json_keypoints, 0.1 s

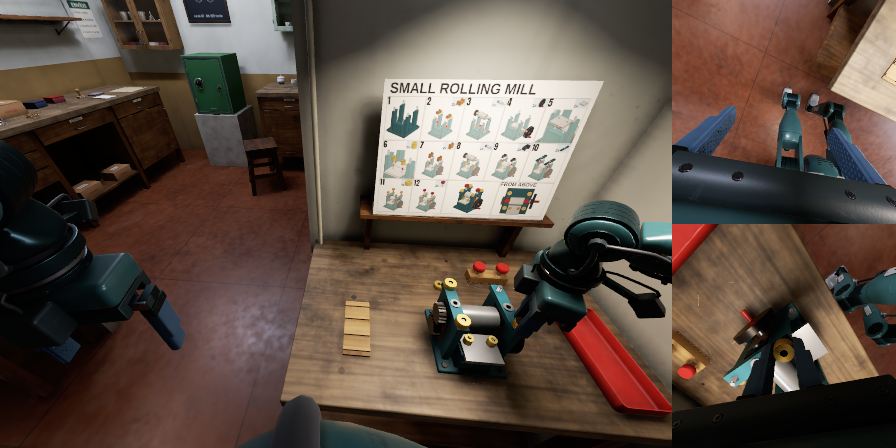R 315 -366 153, 0 0 -100, -81 58 0, 23. L 290 221 270, -1 0 -100, 0 -100 0, 110. Base. Camera 115 -10 559, 78 -9 -61, -12 -99 0
{"right": {"points": [314.8, -365.9, 273.2, 332.5, -378.4, 153.2, 297.2, -353.1, 153.2]}, "left": {"points": [290.3, 221.4, 390.2, 289.6, 156.0, 270.4, 289.6, 286.0, 270.0]}, "base": [0.0, 0.0, 0.000]}

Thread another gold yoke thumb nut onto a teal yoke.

{"right": {"points": [314.9, -365.8, 273.2, 338.6, -382.7, 153.2, 291.1, -348.7, 153.2]}, "left": {"points": [290.3, 221.5, 390.1, 289.7, 156.0, 270.4, 289.6, 286.0, 269.9]}}
